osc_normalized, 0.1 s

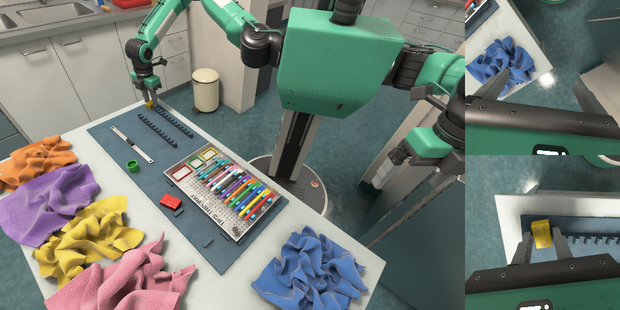R 153 -653 29, 1 0 -100, 32 95 0, 35. L 540 127 251, 0 0 -100, -25 97 1, 110. Base. Camera 883 -165 598, -67 -12 -73, -22 97 5

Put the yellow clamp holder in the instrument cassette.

[0.000, 0.000, 0.000, 0.000, 0.000, 0.000, 1.00, 0.000, 0.000, 0.000, 0.000, 0.000, 0.000, -1.00, 0.000, 0.000, 0.000]
